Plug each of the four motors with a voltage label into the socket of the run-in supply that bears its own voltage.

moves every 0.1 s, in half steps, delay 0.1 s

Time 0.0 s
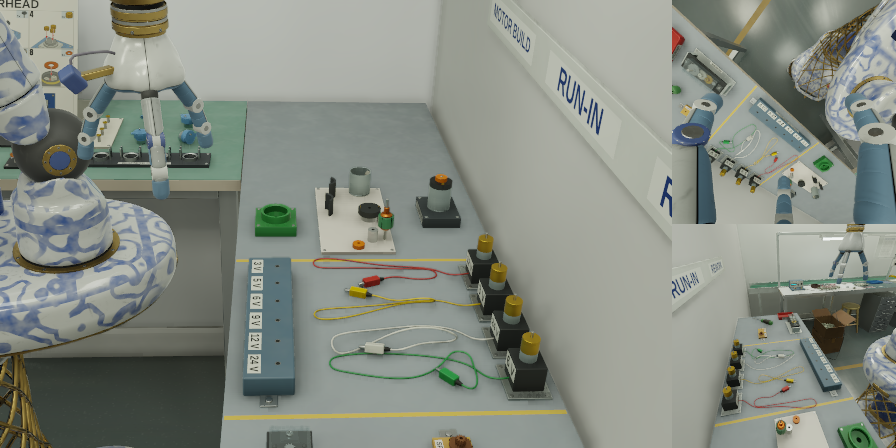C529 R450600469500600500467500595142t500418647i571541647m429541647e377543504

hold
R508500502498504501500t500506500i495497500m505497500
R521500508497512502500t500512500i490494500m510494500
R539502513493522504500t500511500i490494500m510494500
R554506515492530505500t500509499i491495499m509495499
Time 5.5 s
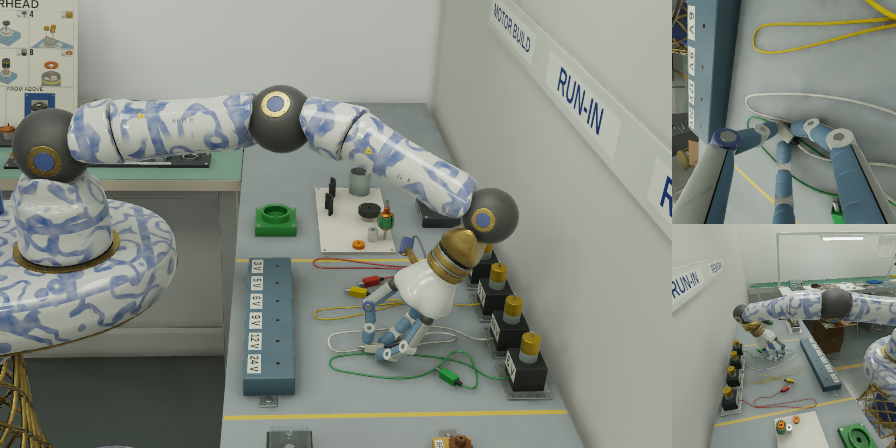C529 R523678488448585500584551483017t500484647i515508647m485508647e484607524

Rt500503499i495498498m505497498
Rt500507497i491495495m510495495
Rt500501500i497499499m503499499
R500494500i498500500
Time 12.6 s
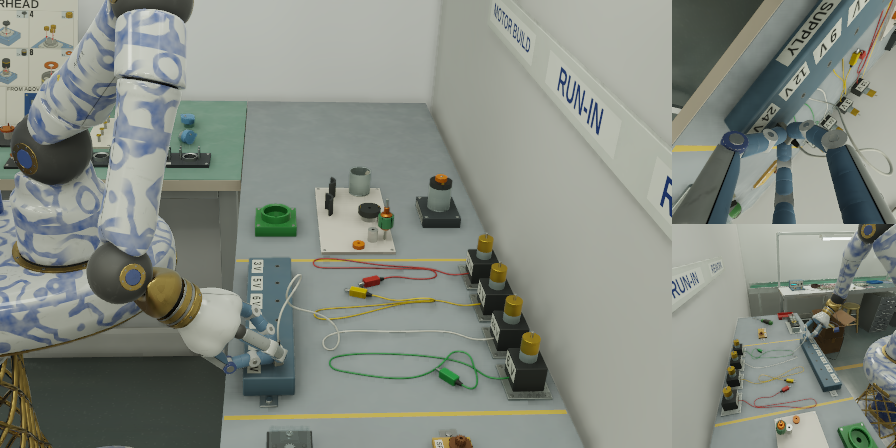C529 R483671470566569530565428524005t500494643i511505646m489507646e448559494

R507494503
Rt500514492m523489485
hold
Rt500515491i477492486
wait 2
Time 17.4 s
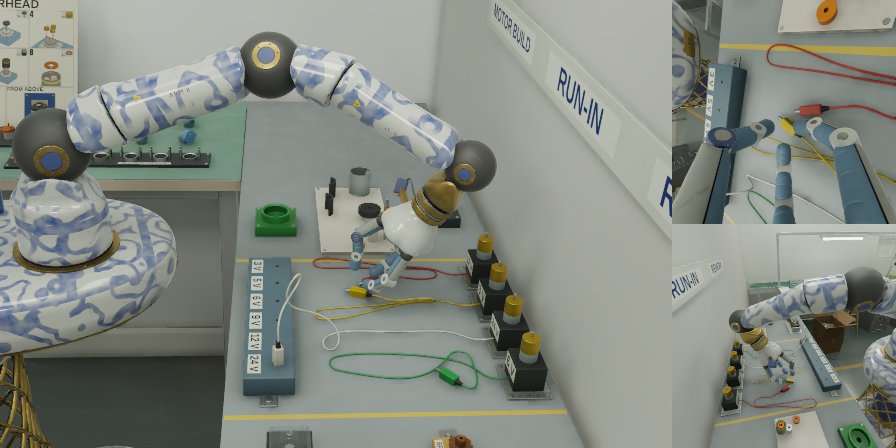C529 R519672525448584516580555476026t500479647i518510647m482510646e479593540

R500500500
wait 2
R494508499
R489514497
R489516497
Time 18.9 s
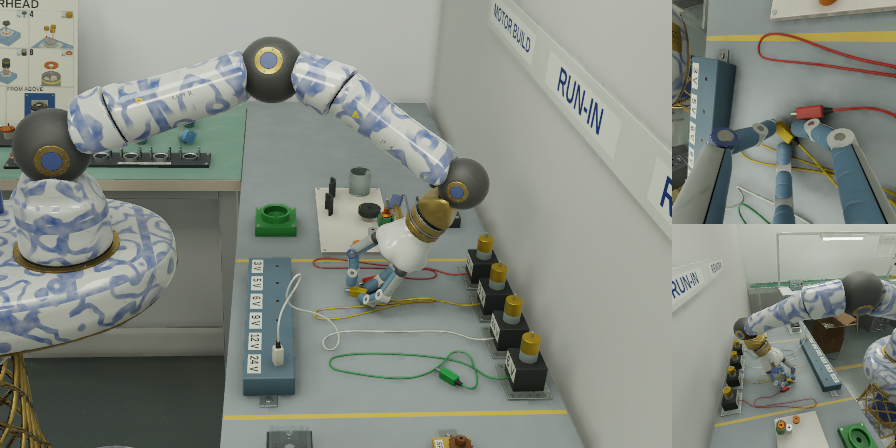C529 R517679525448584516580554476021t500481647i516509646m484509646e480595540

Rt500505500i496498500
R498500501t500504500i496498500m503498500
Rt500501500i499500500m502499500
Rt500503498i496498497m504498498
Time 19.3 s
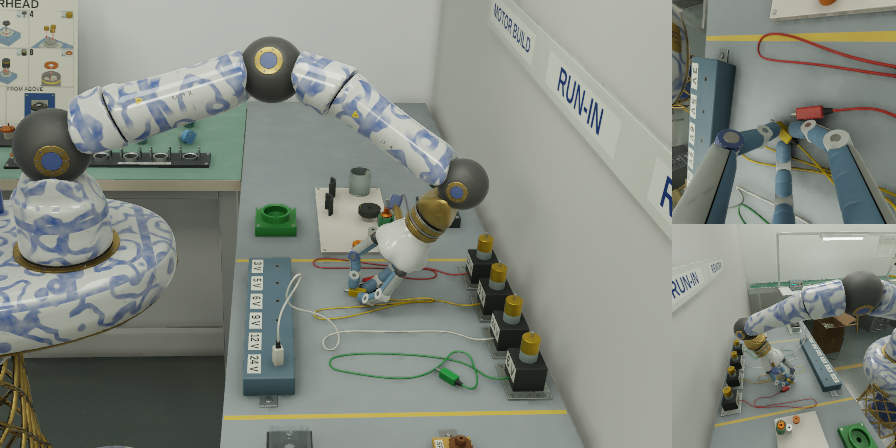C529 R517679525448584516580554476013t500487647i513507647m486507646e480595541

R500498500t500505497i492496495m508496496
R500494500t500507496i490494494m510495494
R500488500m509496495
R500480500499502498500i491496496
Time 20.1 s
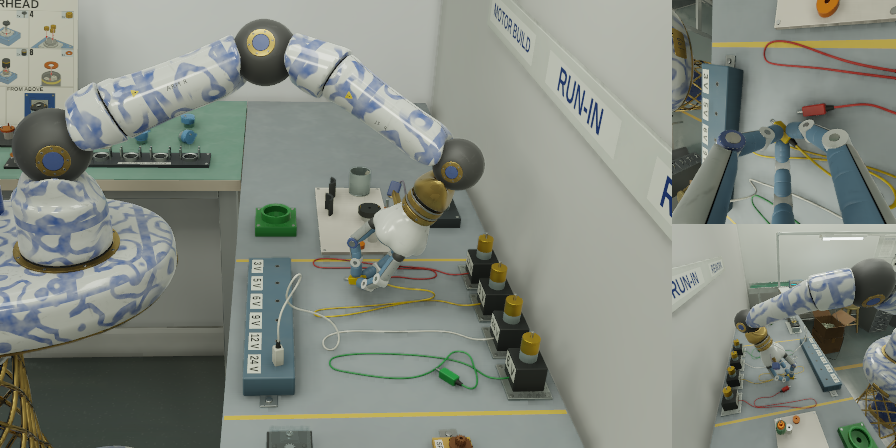C529 R517672525453587514582549469008t500490645i512505645m487505645e477589543

R488462507477516479500m509498496e450442552
R484462505477518479500i490498495
R482462504476518477500
R478464507476518477500
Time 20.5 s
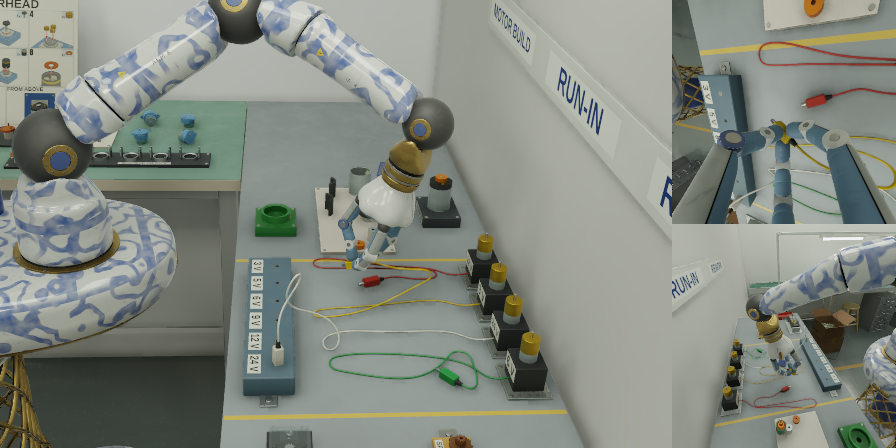C529 R515665526468595504583530452008t500491645i512505645m487505645e467577552

R475468509476518480500
R471472511476518480500
R470474512475516478500
R467476511475516478500
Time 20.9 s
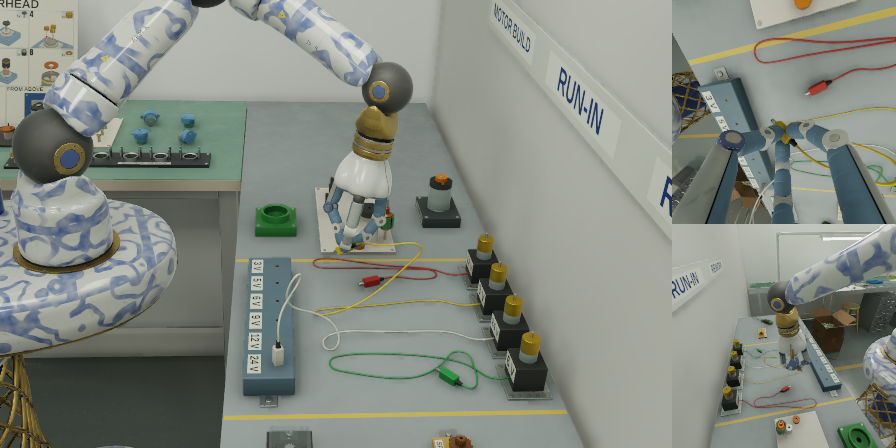C529 R510658527484598490579507438008t500491645i511505645m487505645e453566562

R465480512476518480500m509499496e428482550
R465484512477518479500e427492553
R464488513475518478500
R461492513475518478500
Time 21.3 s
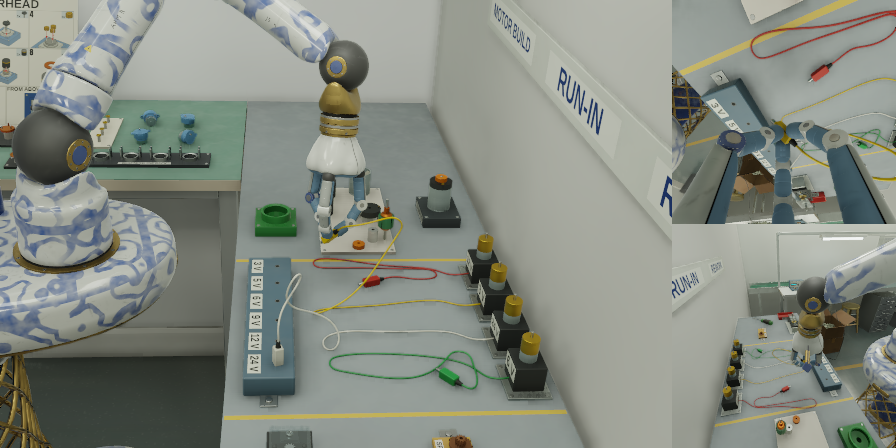C529 R503654529498597475569483430008t500491644i511505645m487506645e437561572

R461496513476518480500
R461500513476518480500
R459502514476518480500
R459506514475518478500i490498495
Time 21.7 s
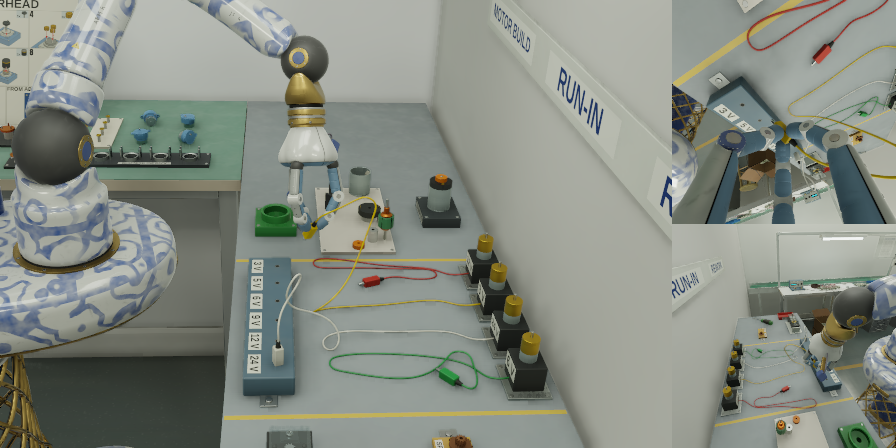C529 R495653532509590458554460426008t500491644i511505645m487506645e421564584

R461512513475518478500
R465516512476518480500
R465518512476518480500
R467524511477518479500
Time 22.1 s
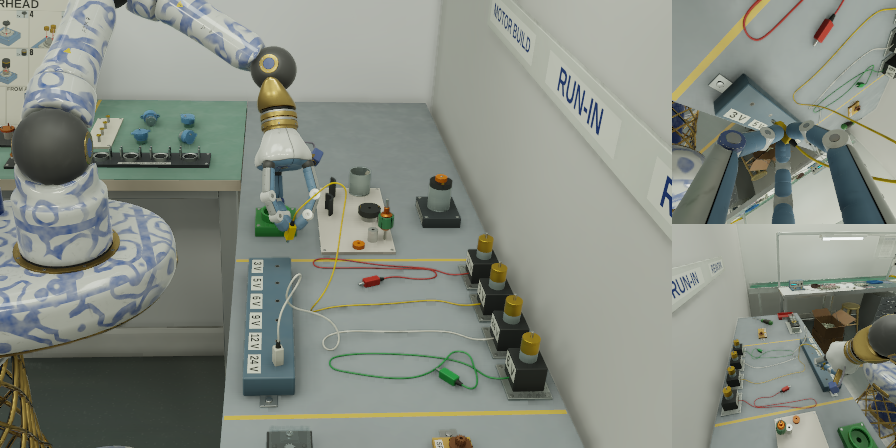C529 R487655534516579441537440429008t500491644i511505645m487506645e406577597

R470528509477518479500
R479528504479514482500
R485528502484512486500i489498495
R492524503
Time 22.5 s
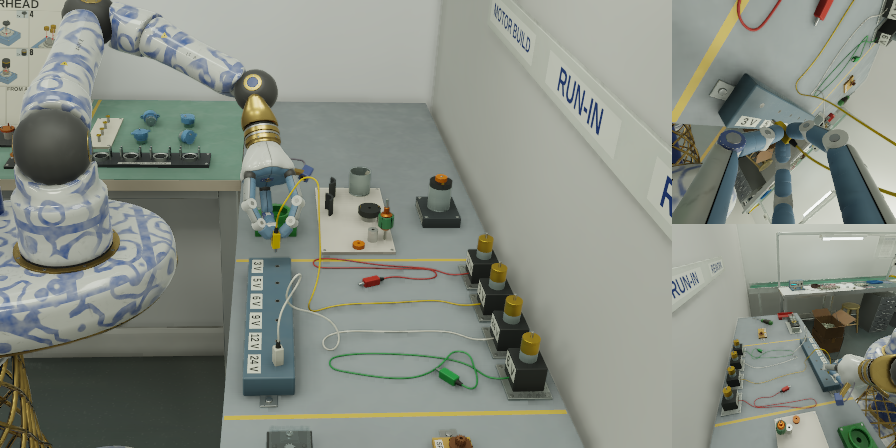C529 R481660535519566427519425437008t500491644i511505645m487506645e396596605

R497520502
R498512501500500500500m510499496
Rt500502499
hold
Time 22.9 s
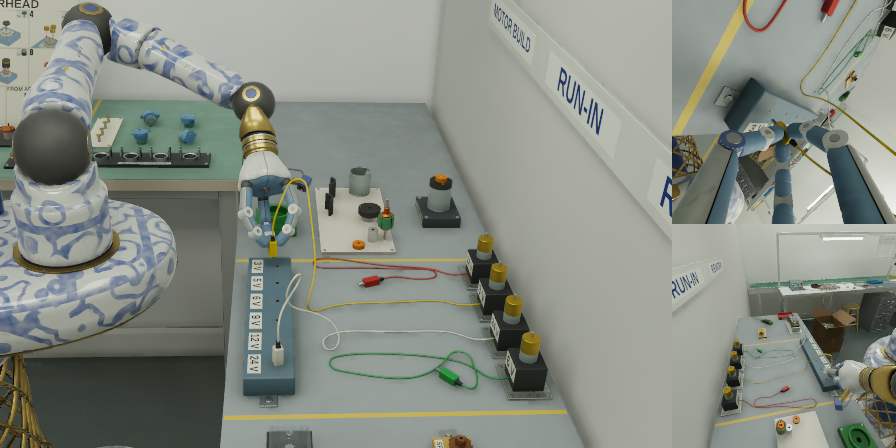C529 R480664536519564425516423438008t500491644i511506645m487506645e394602607

hold
hold
R507502500
R513504499499498503500
R512506500
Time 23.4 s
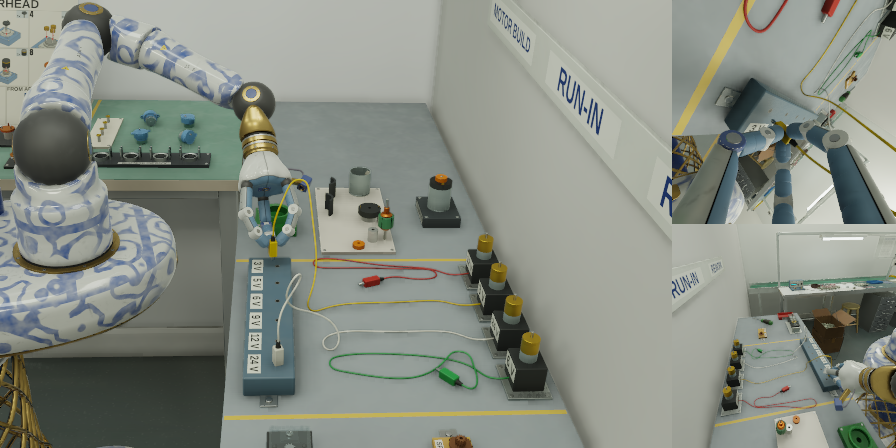C529 R481664536519564426516423438008t500491644i511506645m487506645e395602607

hold
R500502500
hold
Ri489498495
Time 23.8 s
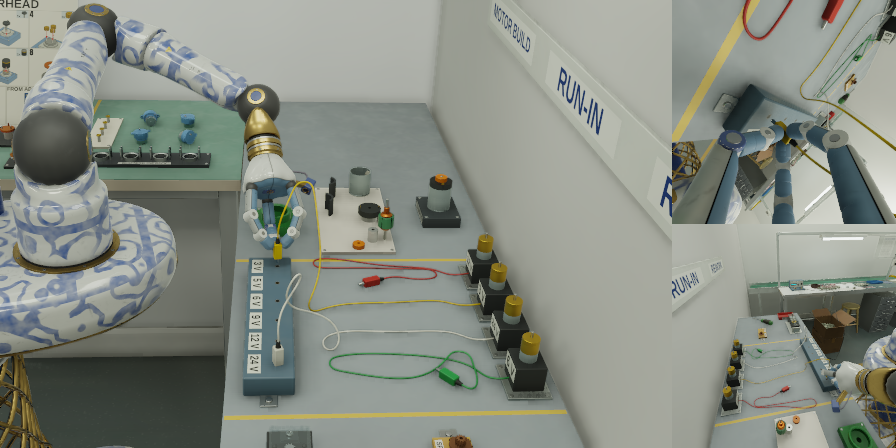C529 R482665536519564426517423438008t500491644i511506645m487506645e397602607

R500500500
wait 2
R500504500t500501499
R500510500
R500510500
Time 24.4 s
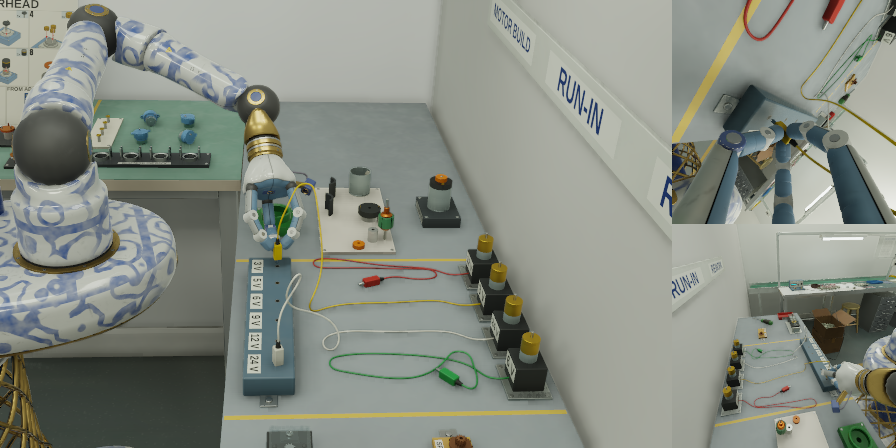C529 R482665536519564426517423438008t500491644i511506645m487506645e397603607

R500508500
R500506500
R500504500
R499504498t500503499i492496496m509496496
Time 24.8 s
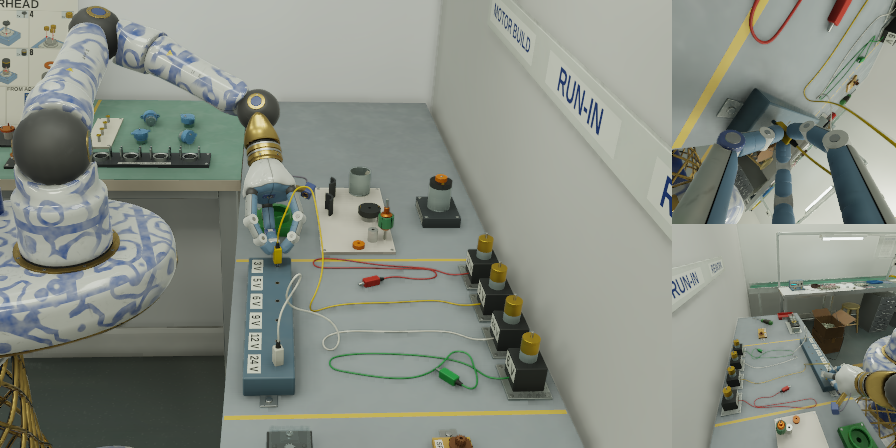C529 R482667536519564426517423438008t500491644i511506645m487507645e397604608

hold
Rt500502499
hold
Rt500503498i489494494m512495494
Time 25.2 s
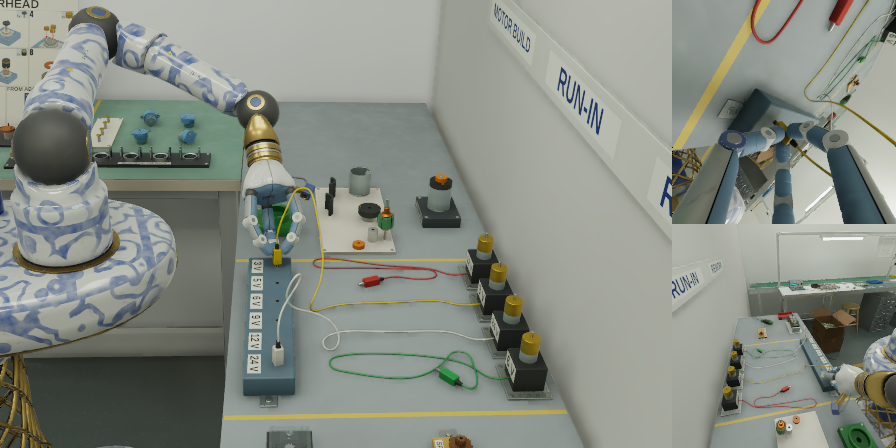C529 R482668536519564426517423438007t500492644i511506645m487506645e397604608

R502502499504500500500t500509495i482491489m519491489
R502502499508500502500t500511493i479489486m521490486
R502504499509500504500
R501506497509500504500t500510494m521491487
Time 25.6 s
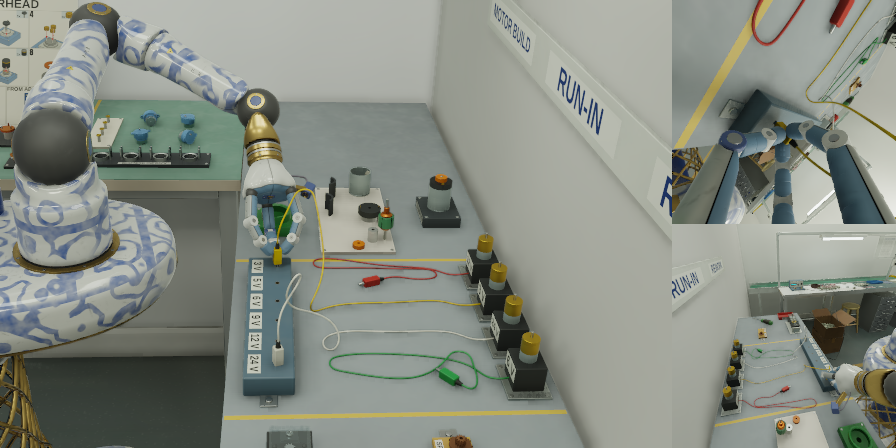C529 R482668536519567428518425436005t500494643i511505645m488505645e398602607

R501508497t500509495
R501512494i479491486
R501514494
R501514494i478491486
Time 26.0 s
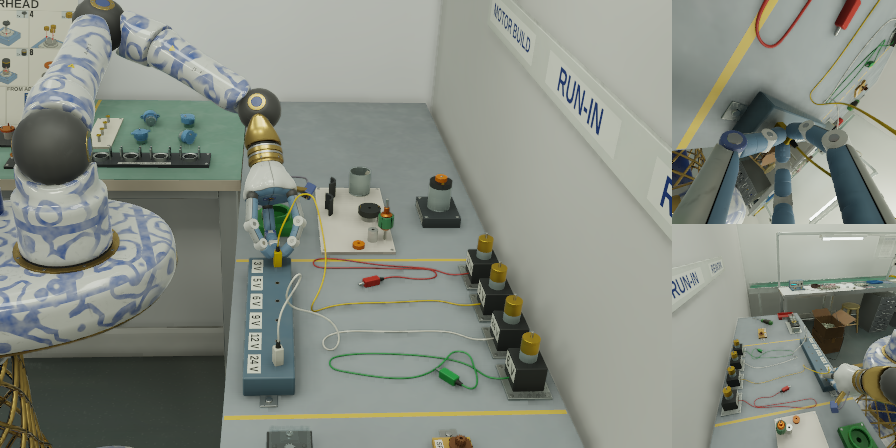C529 R482669536518569430519428434004t500494642i511505645m488505645e400599607

R502514496i478490486m521491487
Rt500507497i479489486
Rt500507496i480488487m521489487
hold
hold
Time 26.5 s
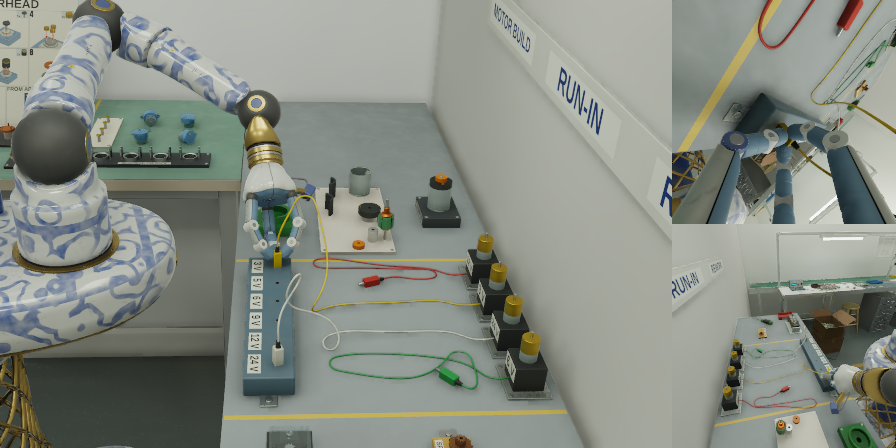C529 R482670536518569430519427434004t500496642i510507645m487507645e400600607

hold
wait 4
R503502493
R503494493e500498500
R501494494
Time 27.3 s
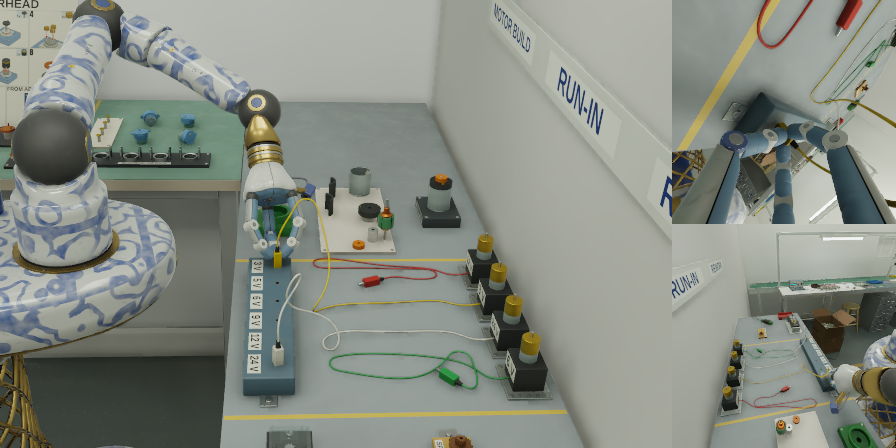C529 R482669536518569430519428433005t500495642i510505645m487506645e400599607

Rt500510493i480491487
Rt500511493m520493488
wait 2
R501500497t500506497i490496495m511496495
R501502497t500499500i499500500m501500500
Ri501500500m499500500
Rt500498500i501501500m499501500
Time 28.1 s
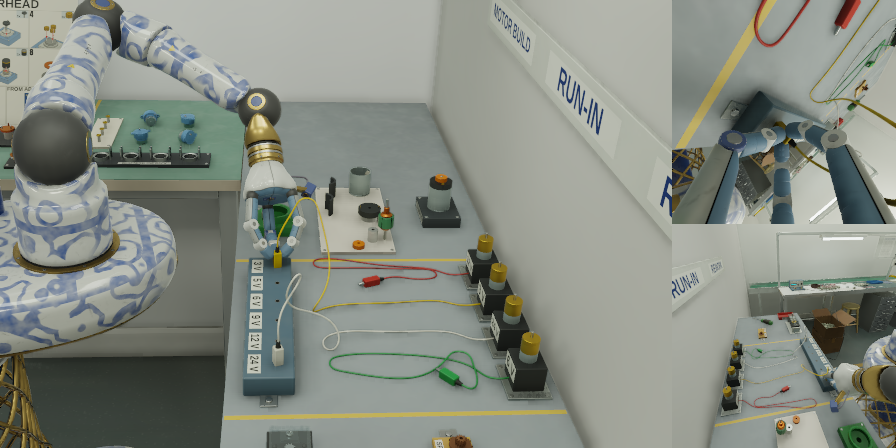C529 R482669535518569430519428433006t500493643i511504645m487504645e400599607

Rt500498500i501501499m499501499
Rt500497500i502501500m498502500
Ri502502500
Rt500497500
Ri501501500m500499500
Rt500498501i501501500m499500500
R499496503t500495502i503502501m499502501
